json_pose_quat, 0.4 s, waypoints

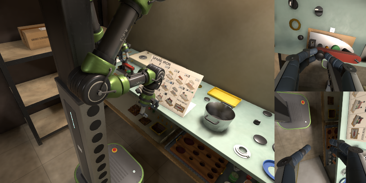R 162 -216 164, 31 1 -95, 95 4 31, 49, tips 0 -34 146, 12 32 147, -12 32 147. L 471 389 146, 0 0 -100, 10 -99 0, 18, tips 0 19 146, 12 -16 146, -12 -18 147. Base. Camera -364 -641 775, 57 58 -59, 73 -68 4
{"right": {"position": [0.162, -0.216, 0.164], "rotation": [0.108, 0.685, 0.712, 0.111], "gripper": 0.049, "thumb": [0.000, -0.034, 0.146], "index": [0.012, 0.032, 0.147], "middle": [-0.012, 0.032, 0.147]}, "left": {"position": [0.471, 0.389, 0.146], "rotation": [0.001, 0.999, 0.050, 0.002], "gripper": 0.018, "thumb": [0.000, 0.019, 0.146], "index": [0.012, -0.016, 0.146], "middle": [-0.012, -0.018, 0.147]}, "base": [0.000, 0.000, 0.000]}

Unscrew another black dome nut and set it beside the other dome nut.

{"right": {"position": [0.161, -0.217, 0.164], "rotation": [0.109, 0.684, 0.712, 0.112], "gripper": 0.050, "index": [0.012, 0.033, 0.147], "middle": [-0.012, 0.033, 0.147]}, "left": {"position": [0.471, 0.389, 0.145], "rotation": [0.000, 0.964, 0.267, 0.001], "gripper": 0.010, "thumb": [0.000, 0.010, 0.143], "index": [0.012, -0.011, 0.145], "middle": [-0.012, -0.011, 0.145]}}
